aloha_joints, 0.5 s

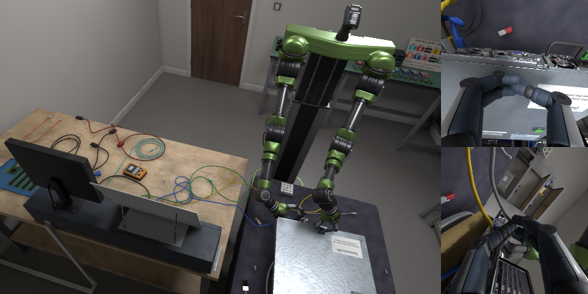R joints -2 41 18 73 -57 -161, 645 22 925, -15 99 -2, -67 -9 74, 0, tips 0 -7 145, 12 4 147, -12 6 147. L joints -16 42 48 -43 -91 -66, 732 123 937, 26 2 -97, -4 100 1, 0, tips 0 2 126, 12 0 126, -12 -2 130. Torso joints 704. Base. Camera 1466 -332 2107, -70 -11 -70, -24 97 8
[-0.282, 0.729, 0.836, -0.750, -1.584, -1.154, 0.00, 0.000, 0.002, 0.126, 0.012, 0.000, 0.126, -0.012, -0.002, 0.130, -0.031, 0.722, 0.309, 1.280, -0.997, -2.806, 0.00, 0.000, -0.007, 0.145, 0.012, 0.004, 0.147, -0.012, 0.006, 0.147, 0.704, 0.000, 0.000, 0.000]

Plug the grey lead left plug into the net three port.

[-0.281, 0.728, 0.819, -0.750, -1.572, -1.142, 0.00, 0.000, -0.003, 0.124, 0.012, 0.002, 0.127, -0.012, 0.003, 0.126, -0.057, 0.404, 0.945, 0.979, -0.991, -2.240, 0.00, 0.000, 0.015, 0.133, 0.012, -0.013, 0.137, -0.012, -0.011, 0.138, 0.704, 0.000, 0.000, 0.000]
